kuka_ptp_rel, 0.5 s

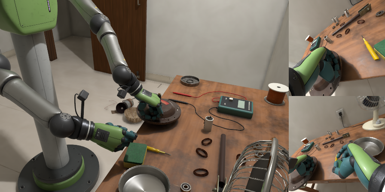R joints 45 17 -31 34 109 -40 -20, 732 -153 821, 8 86 -51, 100 -7 3, 5, tips 18 33 107, 18 61 108, 6 44 74, -10 40 66, -22 39 59. L joints 59 -9 -79 26 16 -57 83, 719 17 764, 8 4 -100, -90 -42 -9, 0, tips 18 -36 105, 19 -54 109, 7 -43 73, -10 -40 64, -21 -39 58. Camera 1103 -649 1318, -47 73 -50, 84 54 1

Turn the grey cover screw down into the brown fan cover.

R: GRIP(4.8)
L: PTP_REL {A1 0.11, A2 13.06, A3 -3.78, A4 14.25, A5 16.23, A6 20.41, A7 -33.41}
L: GRIP(0.3)
L: SET_thumb({thumb_x 0.0, thumb_y -2.5, thumb_z -0.6})
L: SET_index({index_x 0.9, index_y 3.5, index_z -0.8})
L: SET_middle({middle_x 0.1, middle_y -0.1, middle_z -4.1})
L: SET_ring({ring_x -0.2, ring_y 0.1, ring_z -3.9})
L: SET_little({little_x 0.4, little_y 0.0, little_z -1.9})
